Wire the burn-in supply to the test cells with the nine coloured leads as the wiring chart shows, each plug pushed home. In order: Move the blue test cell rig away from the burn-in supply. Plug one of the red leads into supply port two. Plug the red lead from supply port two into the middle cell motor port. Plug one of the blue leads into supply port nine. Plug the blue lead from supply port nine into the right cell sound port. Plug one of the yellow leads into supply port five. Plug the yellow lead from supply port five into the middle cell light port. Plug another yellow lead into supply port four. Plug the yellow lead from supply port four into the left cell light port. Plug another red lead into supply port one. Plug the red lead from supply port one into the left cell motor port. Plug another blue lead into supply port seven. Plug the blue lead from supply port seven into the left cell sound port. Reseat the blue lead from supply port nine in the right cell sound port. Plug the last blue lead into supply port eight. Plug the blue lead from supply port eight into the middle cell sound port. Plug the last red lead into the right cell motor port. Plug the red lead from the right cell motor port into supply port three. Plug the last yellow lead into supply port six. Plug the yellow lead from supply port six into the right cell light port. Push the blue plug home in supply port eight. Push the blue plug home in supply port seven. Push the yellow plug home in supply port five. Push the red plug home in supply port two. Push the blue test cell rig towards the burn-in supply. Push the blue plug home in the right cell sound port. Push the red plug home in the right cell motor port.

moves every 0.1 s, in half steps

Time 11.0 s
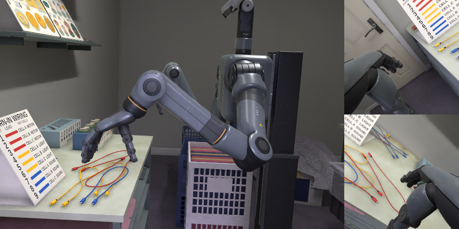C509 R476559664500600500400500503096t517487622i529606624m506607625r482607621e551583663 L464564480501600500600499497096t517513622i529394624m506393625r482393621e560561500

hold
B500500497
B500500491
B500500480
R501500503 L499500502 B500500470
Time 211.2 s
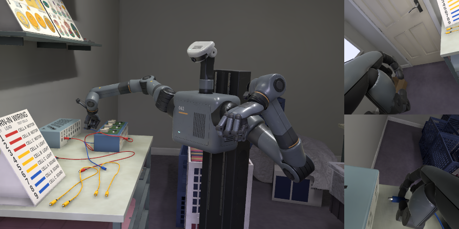C509 R376612787464593496536518592000t515535607i525555609m506545564r486543556e468536755 L548559516484598489580519556010t518472607i526435609m506456575r487460567e617589564

R480500501501504503500 L500500500
R489498502t503510496i499490494
hold
Rt503509496
hold
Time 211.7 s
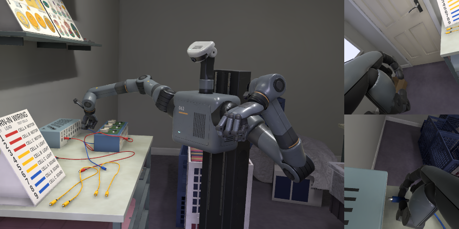C509 R373612787462593497537518591000t515535607i525555609m506545564r486543556e465536753 L548559516484598489580519556010t518472607i526435609m506456575r487460567e617589564

hold
R500498500499500497500
R500498500499500494500
R498498499500502490500
R494496498499504487500
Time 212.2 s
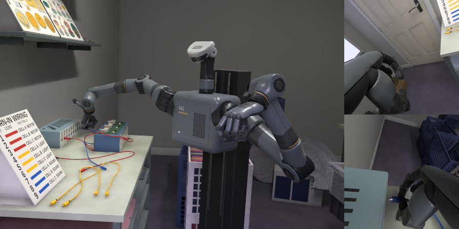C509 R373612787466594497538517591000t515535607i525555609m506545564r486543556e462536752 L548559516484598489580519556010t518472607i526435609m506456575r487460567e617589564

R491494496497504486500
R489494498499502487500
R487496498
R486498495
R489498495t504511495i499488492
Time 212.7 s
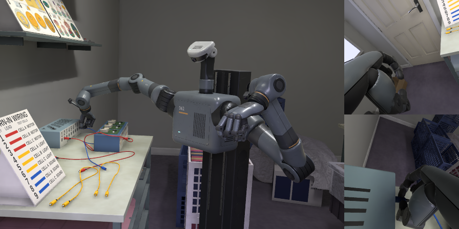C509 R371611787475597497542514590000t515536607i525555609m506545564r486543556e455534746 L548559516484598489580519556010t518472607i526435609m506456575r487460567e617589564

R491500496t504513494i499486491 L500500500
Rt505515493i499485489
Rt505517491i499483487
R492500494t506519489i499480485
R488500492
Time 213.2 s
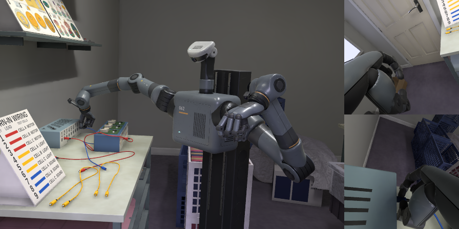C509 R370611787475597497542514590000t515536607i525555609m506545564r486543556e454534746 L548559516484598489580519556010t518472607i526435609m506456575r487460567e617589564

R482500490
R476498489
R470500487
R472500488499498502500
R477500487 L497502498
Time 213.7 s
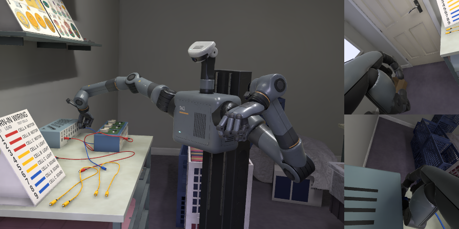C509 R369611787475597497543514589000t512538606i525556610m506545564r486543556e450534743 L549559516484598489580519556010t518472607i526435609m506456575r487460567e617589564

R491500492
R499500494t506513493i499484489
Rt502505498i500494497
R497500493t499500500i500501500
R496500495t499499500i500501500 L497500498
